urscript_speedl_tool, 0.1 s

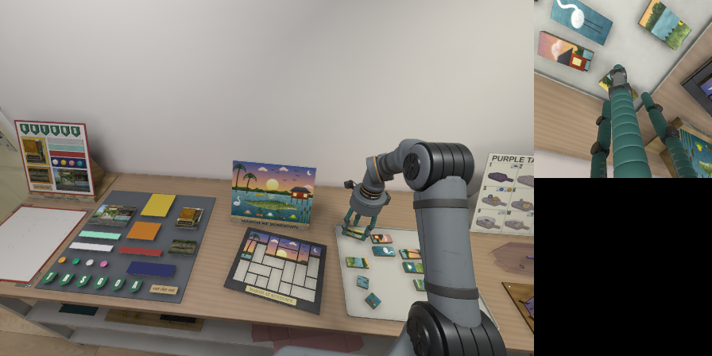R 322 736 520, 0 100 -1, -37 0 -93, 62. Base. Camera 776, 0 67 74, 100 0 0

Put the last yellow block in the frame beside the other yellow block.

speedl(in_tool([-0.001, -0.006, 0.029, 0.00, 0.00, 0.00]), a=5)
rq_move(131)
set_base([0.000, 0.000, 0.00])
